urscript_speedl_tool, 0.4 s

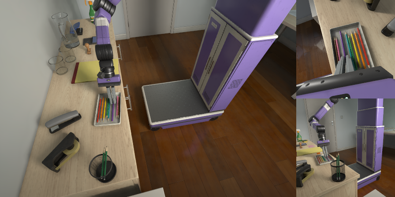R -198 629 491, 4 91 -42, -99 0 -10, 7. Camera 649, 0 78 63, 100 1 0

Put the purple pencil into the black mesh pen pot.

speedl(in_tool([0.096, 0.066, -0.100, -0.05, 0.13, -0.92]), a=5)
rq_move(255)
